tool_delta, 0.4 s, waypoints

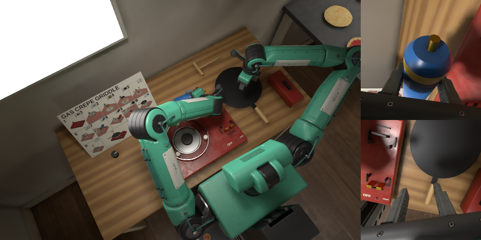R 252 1028 572, 0 100 1, 55 -1 83, 42. L 7 1122 554, -46 70 54, 43 71 -56, 51. Base. Camera 1280, -4 93 36, 100 4 0

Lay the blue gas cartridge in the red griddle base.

R500500500 L517528472493506562490 B500500500
